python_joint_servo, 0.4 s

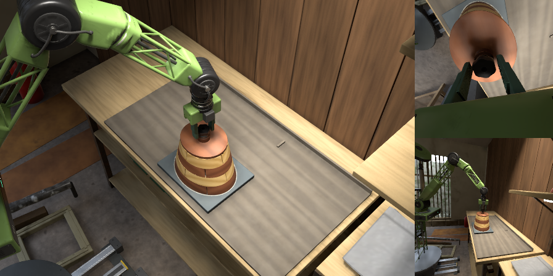R joints 6 36 102 0 43 -104, 840 -87 232, 0 0 -100, 99 13 0, 51. Torso joints 706. Base. Camera 430 -975 1372, 28 58 -77, 89 -45 -2
arm.servo_j([0.111, 0.621, 1.778, 0.000, 0.743, -1.808])
arm.gripper.move(0.051)
torso.move(0.706)
base.move(0.000, 0.000, 0.000)

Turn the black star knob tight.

arm.servo_j([0.112, 0.620, 1.778, 0.000, 0.743, -2.368])
